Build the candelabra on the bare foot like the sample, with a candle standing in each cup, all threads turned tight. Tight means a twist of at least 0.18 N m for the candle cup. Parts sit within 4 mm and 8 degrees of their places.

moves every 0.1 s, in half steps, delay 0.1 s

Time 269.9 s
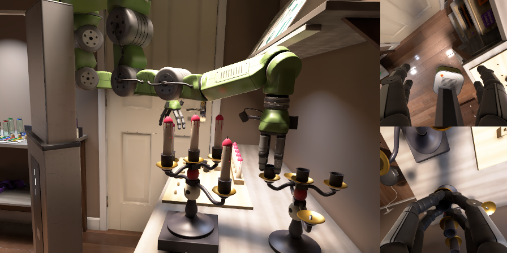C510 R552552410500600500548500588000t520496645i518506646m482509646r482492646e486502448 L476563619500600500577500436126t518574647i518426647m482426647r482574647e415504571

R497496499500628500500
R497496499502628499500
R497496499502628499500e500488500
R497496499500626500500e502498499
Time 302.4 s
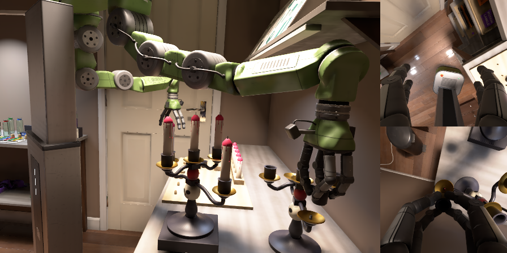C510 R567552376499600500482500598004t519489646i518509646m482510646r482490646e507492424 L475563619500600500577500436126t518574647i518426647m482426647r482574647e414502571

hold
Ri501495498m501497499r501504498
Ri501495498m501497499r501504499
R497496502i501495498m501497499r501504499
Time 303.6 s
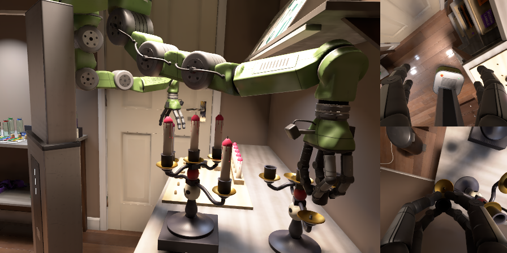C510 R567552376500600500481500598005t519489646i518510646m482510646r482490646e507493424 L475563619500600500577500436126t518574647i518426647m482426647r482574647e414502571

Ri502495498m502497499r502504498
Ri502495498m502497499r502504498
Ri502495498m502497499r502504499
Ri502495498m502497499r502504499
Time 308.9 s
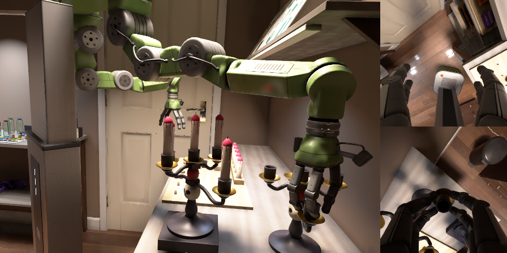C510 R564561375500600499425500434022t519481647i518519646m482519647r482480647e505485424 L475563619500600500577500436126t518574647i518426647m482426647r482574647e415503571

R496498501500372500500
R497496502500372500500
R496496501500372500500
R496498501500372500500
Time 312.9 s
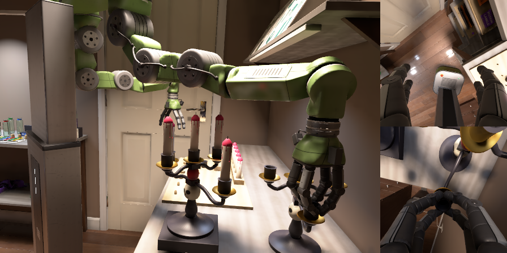C510 R564560375500600500598500519000t520492645i518508646m482507646r482493647e504492425 L476563619500600500577500436126t518574647i518426647m482426647r482574647e414503571

R497496502500626500500
R497496502502628499500
R497496502502628499500
R497496502502628499500
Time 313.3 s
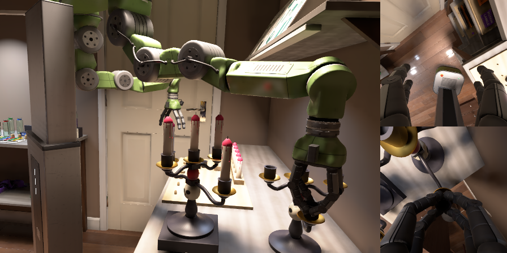C510 R564560375500600500576500435000t520493645i518508646m482507646r482493647e504487424 L476563619500600500577500436126t518574647i518426647m482426647r482574647e414503571

R497496502500626500500
R497496502500628500500
R497496502500626500500
R497496502499628498500
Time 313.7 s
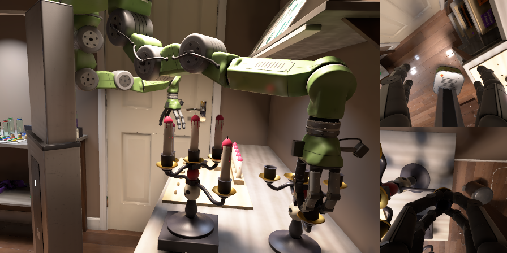C510 R564560375500600500485500401000t520493645i518508646m482507646r482493647e505483424 L475563619500600500577500436126t518574647i518426647m482426647r482574647e415503571

R498496501499628498500
R498496501502628499500t499504498i500489495m500490495r500512494
R498496501502628499500t499498500i500498498m500499498r500502497
R498498501500600500500t499491501i500507500m500508500r500492499
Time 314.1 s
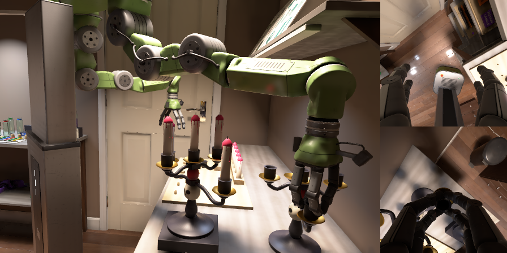C510 R563560375500600501414500450000t520492645i518508646m482507646r482493647e505483424 L475563619500600500577500436126t518574647i518426647m482426647r482574647e414503571

R498496501499552498500t499489502i500511501m500511501r500488501
R498496501499516498500t499489502i500511501m500512501r500487501
Ri500508500m500510501r500490501
Rt500499500i500503500m500504500r500497500
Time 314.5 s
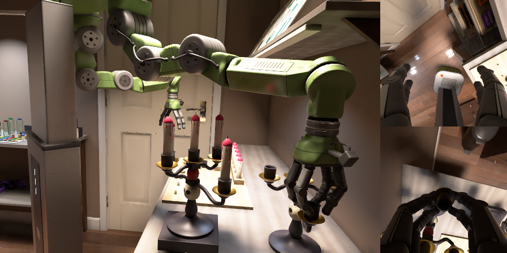C510 R564560376501600500402501482019t519482647i518517647m482517646r482483647e505483424 L475563619500600500577500436126t518574647i518426647m482426647r482574647e415503571

Ri500499500m500500501e499552503
Ri500499500m500498500
Ri500499500r500501500
Re499552503
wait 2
R497498499500450500500
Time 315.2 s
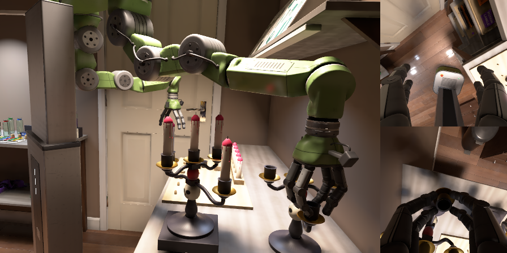C510 R564560376500600500402500482023t519481647i518519647m482519647r482481647e505483424 L475563619500600500577500436126t518574647i518426647m482426647r482574647e415503571

R496498501500400500500
R496498501500376500500
R496496501500374500500
R497498502500372500500
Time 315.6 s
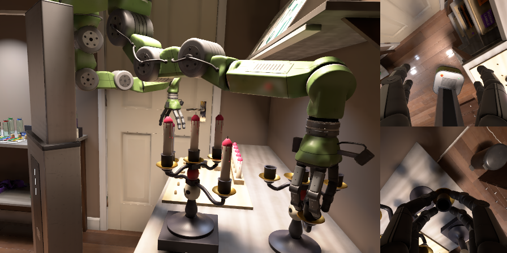C510 R564560375500600500433500425023t519481647i518519647m482519647r482481647e504485424 L475563619500600500577500436126t518574647i518426647m482426647r482574647e414503571

R497498502500372500500
R497498499500372500500
R497498499500374500500
R496498501500374500500
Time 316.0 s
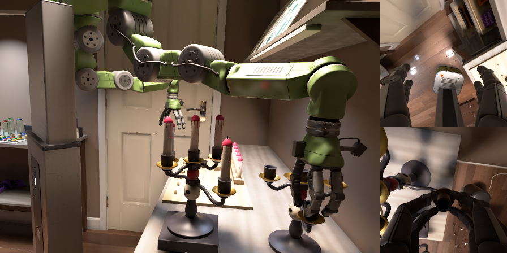C510 R564560375500600500517500402022t519481647i518519647m482519647r482481647e504489424 L475563619500600500577500436126t518574647i518426647m482426647r482574647e414503571

R497498502500372500500
R497496502500372500500
R496496501500372500500
R496498501502374499500
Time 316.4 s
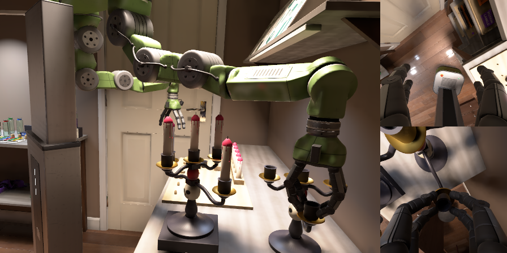C510 R564560376500600500588500452022t519481647i518519647m482519647r482481647e504492425 L475563619500600500577500436126t518574647i518426647m482426647r482574647e414503571

R497500499502374499500
R497498499500374500500
R496496501500372500500
R497496502500372500500
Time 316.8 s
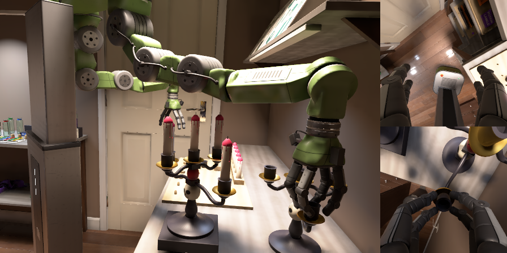C510 R564560375500600500596500528022t519481647i518519647m482519647r482481647e504495424 L475563619500600500577500436126t518574647i518426647m482426647r482574647e414503571

R497498502500372500500
R497498502500374500500
R496498501500372500500
R497498499499372498500
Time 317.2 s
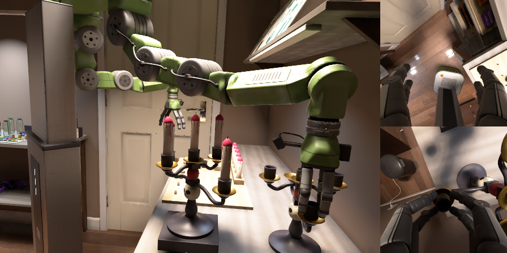C510 R564560376499600500528500596022t519481647i518519647m482519647r482481647e504497425 L475563619500600500577500436126t518574647i518426647m482426647r482574647e414503571

R497498499500372500500
R498498501500374500500
R498496501500374500500t500503500i500497500m500497500r500503500
R496498501500372500500t500505500i500495500m500495500r500505500
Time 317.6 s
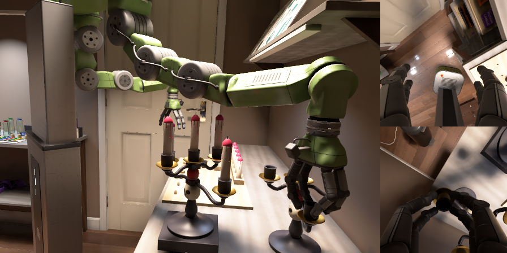C510 R564560375500600500452500588022t519481647i518519647m482519647r482481647e504499424 L475563619500600500577500436126t518574647i518426647m482426647r482574647e414503571

R496498501500380500500t500505500i500495500m500495500r500505500
R496498501502422499500t500505500i500495500m500495500r500505500
Rt500505500i500495500m500495500r500505500e500516500
Rt500505500i500495500m500495500r500505500e501514502
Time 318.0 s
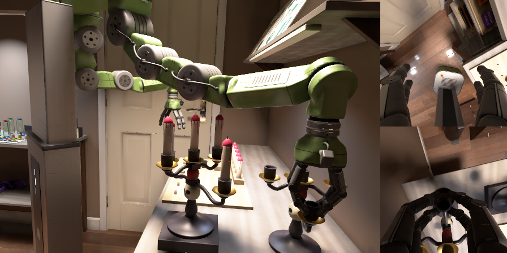C510 R564560375500600501404500527011t519487647i518514647m482514647r482486647e504500424 L475563619500600500577500436126t518574647i518426647m482426647r482574647e414503571

R496498501499508498500t500501500i500495500m500494500r500505500e501516502 Le503498501
R497498502500550500500t500502499i500496498m500496498r500503498
R497498502500596500500t500505497i500492496m500491495r500508496
R497496499500622500500t500509496i500488494m500488494r500512494
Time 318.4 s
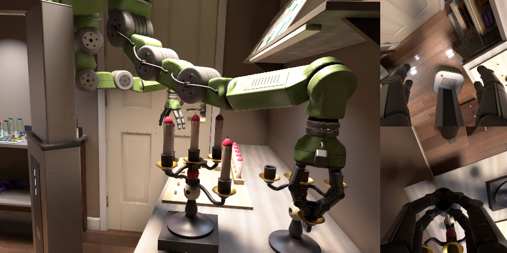C510 R564561376500600500408500539006t519488647i518511647m482511647r482489647e504502424 L475563619500600500577500436126t518574647i518426647m482426647r482574647e414503571

R497496499500628500500t500509496m500488495r500512495
R496496501500628500500
R496496501500628500500i500489495
R496496501500626500500t499507497m500489495
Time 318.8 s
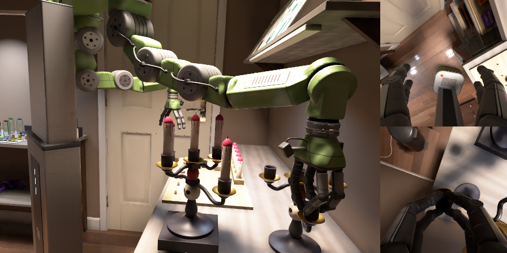C510 R564561376500600500481500598001t519492645i518508645m482508646r482492645e504500425 L476563619500600500577500436126t518574647i518426647m482426647r482574647e414502571

R496496501500628500500
R496496501500628500500
R496496501500628500500
R496496501500626500500
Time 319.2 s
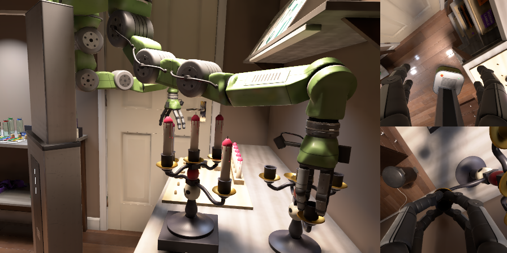C510 R564561375500600500565500576000t519492645i518508645m482508645r482492645e504498425 L476563619500600500577500436126t518574647i518426647m482426647r482574647e414503571

R496496501500626500500
R497496502500628500500
R496496501500628500500
R496496501500628500500
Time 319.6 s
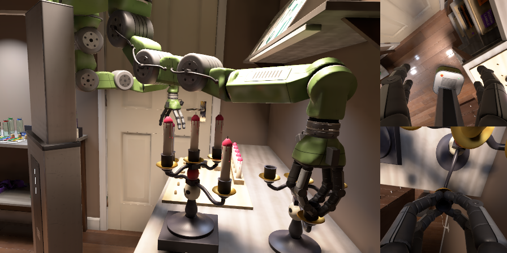C510 R564561375500600500600500508000t519492645i518508645m482508645r482492645e504494425 L476563619500600500577500436126t518574647i518426647m482426647r482574647e414503571

R496496501500626500500
R496496501500626500500
R497496502499628498500
R497496502499628498500
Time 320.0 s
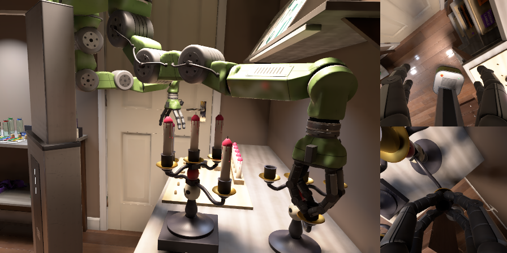C510 R564561375499600500560501420000t519492645i518508645m482508645r482492645e504489424 L476563619500600500577500436126t518574647i518426647m482426647r482574647e414503571

R497496502499626498500
R496496501500628500500
R497496499500628500500
R497496499500628500500
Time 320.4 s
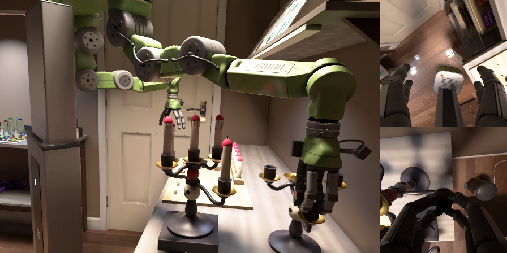C510 R564561375499600500474500403000t519492645i518508645m482508645r482492645e505484424 L475563619500600500577500436126t518574647i518426647m482426647r482574647e414503571

R497496502499626498500t500505498i500492497m500492497r500508497
R497496502499628498500t500502499i500497499m500497499r500503499
R498496501500620500500t500499500i500501500m500501500r500499500
R497496499500578500500t500499500i500501500m500501500r500499500
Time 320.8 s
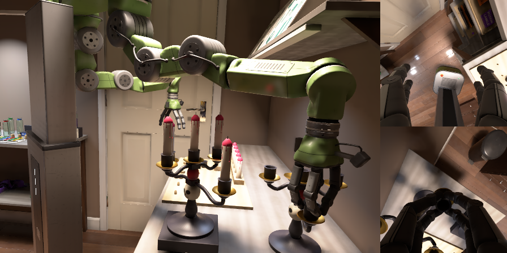C510 R564561376500600500409500459001t519492646i518509646m482509646r482491646e505484424 L475563619500600500577500436126t518574647i518426647m482426647r482574647e414503571

Rt500498500i500502500m500501500r500498500
Rt500497500i500502500m500502500r500497500
R496498501500500500500t499494500i500506500m500506500r500494500
R496498501t499492500i500509500m500509500r500491500
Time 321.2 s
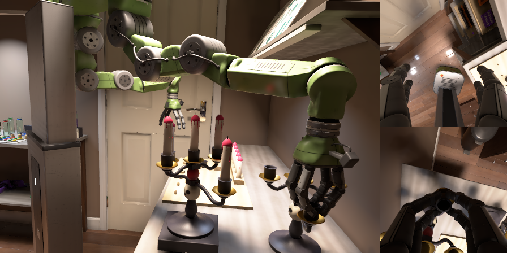C510 R564561375500600500402500482006t519489646i518511646m482511646r482489646e505483424 L475563619500600500577500436126t518574647i518426647m482426647r482574647e414503571

Rt499494501i500509500m500509500r500491501
Ri500505500m500505500r500495500
Ri500501500m500501500r500499500
R497498502500492500500t500499500e498514501 Le503498501
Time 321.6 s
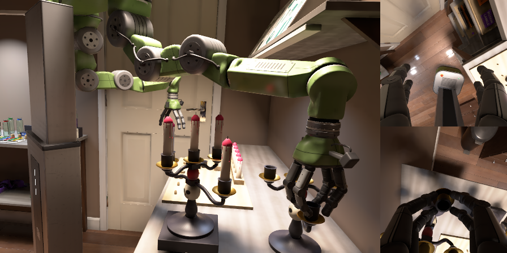C510 R564561375500600500402500482022t518482647i518520646m482520646r482480646e505483424 L475563619500600500577500436126t518574647i518426647m482426647r482574647e414503571

R497498502500450500500
R497498502500404500500
R497496499499380498500
R496498501499374498500
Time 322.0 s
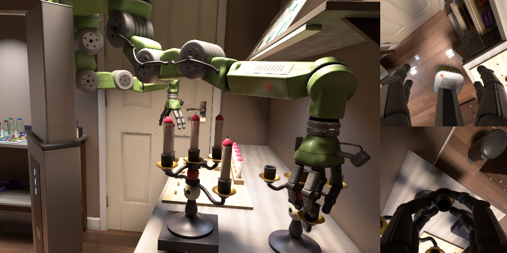C510 R564561375499600500413499451022t518481646i518519646m482519646r482481646e505486424 L475563619500600500577500436126t518574647i518426647m482426647r482574647e414502571

R496498501500372500500
R496496501500372500500
R497498502500372500500
R496498501500374500500
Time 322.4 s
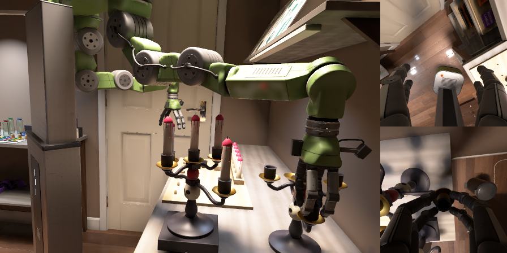C510 R564560375500600500495500400022t518481646i518519646m482519646r482481646e504491425 L475563619500600500577500436126t518574647i518426647m482426647r482574647e414502571

R497498499500374500500
R497498499500374500500
R497498502500372500500
R497498502499372498500
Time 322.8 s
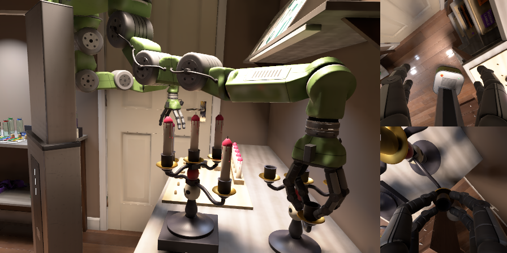C510 R564561375500600500575500433022t518481646i518519646m482519646r482481646e504494425 L475563619500600500577500436126t518574647i518426647m482426647r482574647e414502571

R496496501499372498500
R496496501500372500500
R497498499498374501500
R497498499498374501500
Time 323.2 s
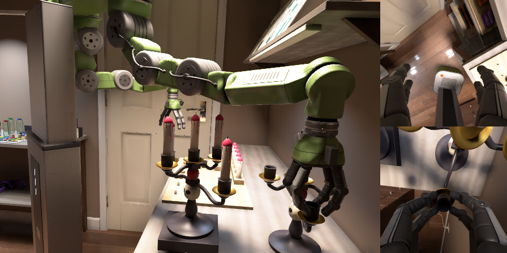C510 R564561376501600500600499506022t518481646i518519646m482519646r482481646e503497425 L475563619500600500577500436126t518574647i518426647m482426647r482574647e414502571

R496498501500374500500
R497496502500372500500
R498498501500372500500
R498498501499374498500
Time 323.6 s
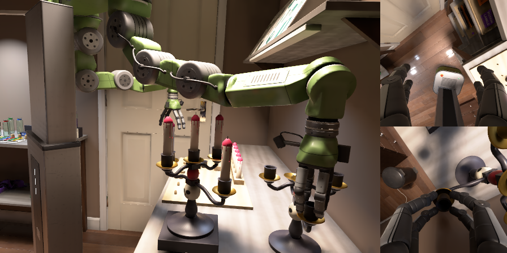C510 R564561376500600500548499588022t518481646i518519646m482519646r482481646e503499425 L475563619500600500577500436126t518574647i518426647m482426647r482574647e414502571

R496496501499374498500
R496498501498372501500
R497496499498372501500
R497498502499372498500t500503500i500499500m500498500r500502500
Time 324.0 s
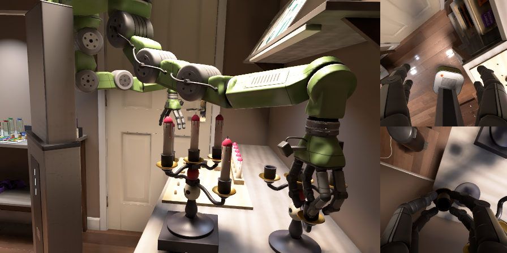C510 R564560375500600500472500596022t518481646i518519646m482519646r482481646e504500424 L475563619500600500577500436126t518574647i518426647m482426647r482574647e414502571

R496498501499374498500t500505500i500496500m500496500r500504500
R496498501499382498500
R497496499498424501500t500505500m500496500r500504500
R497498499500468500500t500505500i500496500m500496500r500504500
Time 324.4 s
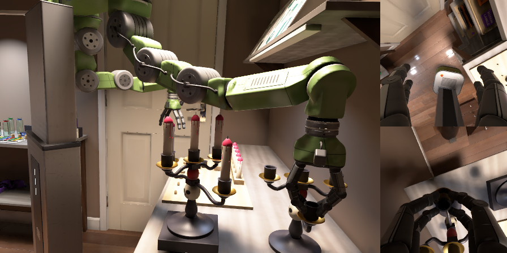C510 R564560376501600500405501533015t518485646i518516646m482516646r482484646e504502425 L475563619500600500577500436126t518574647i518426647m482426647r482574647e414502571

Rt500505500m500496500r500504500
R497498502500508500500t500505500i500496500m500496500r500504500
R497498502500550500500t500505500i500496500m500496500r500504500
R496498501500596500500t500506499i500496500m500495500r500504500
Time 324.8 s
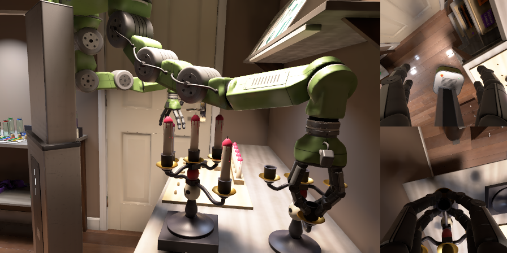C510 R564560375500600500404500528007t518490647i518513646m482513647r482488646e504502424 L475563619500600500577500436126t518574647i518426647m482426647r482574647e414502571

R496498501500622500500t500501499i500501500m500500499r500504500
R497498502500628500500i500502500m500500499r500505500
R497498502502628499500r500505500
R497498502502628499500t500502499i500499500r500501499
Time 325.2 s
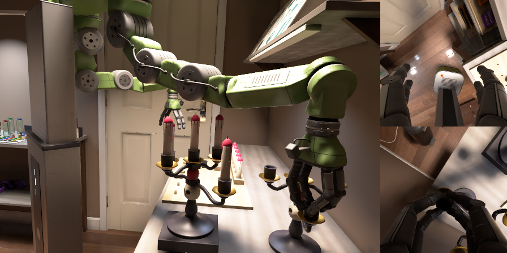C510 R564560375500600500460500592007t519490647i518513646m482513646r482491647e504500425 L475563619500600500577500436126t518574647i518426647m482426647r482574647e414502571

R496498501500626500500t500506498i500493498m500494498r500505497
R497498502500628500500t500510496i500488495m500489496r500509495
R497498502502628499500t500511495i500485494m500487495r500512494
R497498502502628499500i500487494
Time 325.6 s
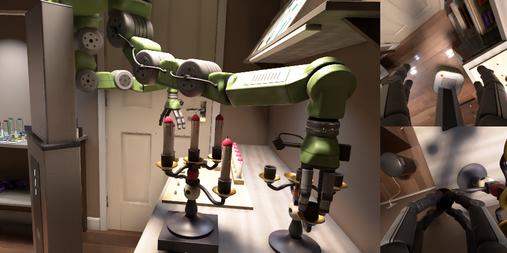C510 R564561375500600500547500588003t519492646i518511646m482510646r482492646e504498425 L475563619500600500577500436126t518574647i518426647m482426647r482574647e415502571

R496496501502626499500i500489496m500490496r500512495
R496496501500626500500
R496496501500628500500
R497496502500628500500
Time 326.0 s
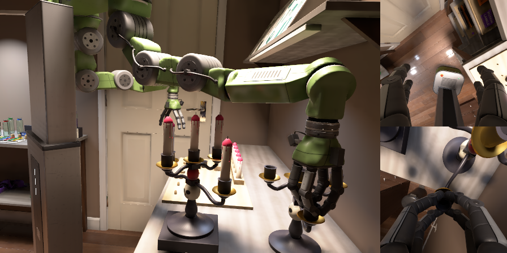C510 R564561375500600500598500519000t520494645i518510646m482508645r482493646e504494425 L475563619500600500577500436126t518574647i518426647m482426647r482574647e414502571

R497496502502628499500
R497496502502628499500
R497496502502628499500
R498496501500628500500
